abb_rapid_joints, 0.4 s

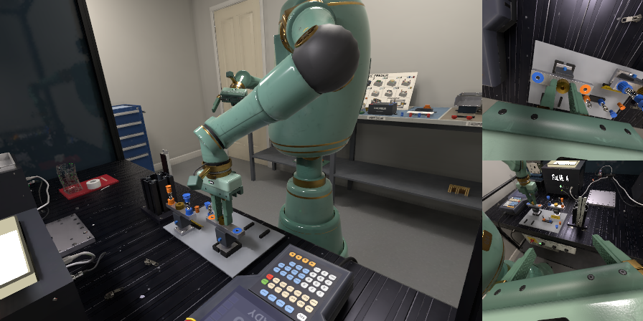R joints 9 55 -25 138 -118 60 -52, 321 -109 295, 23 82 -53, 97 -19 13, 110. L joints -14 78 -23 120 78 -75 -66, 255 408 105, 0 0 -100, 82 -58 0, 24. Torso joints 454. Base. Camera 109 954 450, 15 -93 -33, -99 -13 -8
T_ROB_R: MoveAbsJ [8.8,54.9,-25.2,137.7,-118.4,59.6,-52.0], vmax, fine, tool0;
T_ROB_R: g_MoveTo 110.0;
T_ROB_L: MoveAbsJ [-13.7,77.7,-22.6,119.6,78.4,-75.3,-66.0], vmax, fine, tool0;
T_ROB_L: g_MoveTo 23.6;
Set_torso [454.4];
Set_base [0.0,0.0,0.0];

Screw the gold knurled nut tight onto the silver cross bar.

T_ROB_R: MoveAbsJ [8.9,54.9,-25.3,137.7,-118.5,59.7,-51.9], vmax, fine, tool0;
T_ROB_L: MoveAbsJ [-12.2,78.6,-24.8,119.8,77.9,-74.4,-119.2], vmax, fine, tool0;
T_ROB_L: g_MoveTo 0.3;
